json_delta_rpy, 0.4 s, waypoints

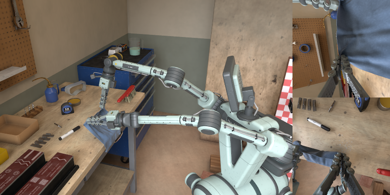R 630 -488 269, 24 -6 -97, -70 -71 -13, 2. L 732 -367 260, 68 -70 -21, -24 6 -97, 1. Camera 979 731 926, -40 -80 -44, -89 45 0

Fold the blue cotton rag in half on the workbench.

{"right": {"position": {"x": 3.6, "y": -4.0, "z": -1.0}, "rotation": {"roll": -0.2, "pitch": -0.4, "yaw": 0.0}, "grip": 0.00}, "left": {"position": {"x": 3.4, "y": -3.7, "z": -0.8}, "rotation": {"roll": -0.5, "pitch": -0.2, "yaw": 0.6}, "grip": 0.00}}
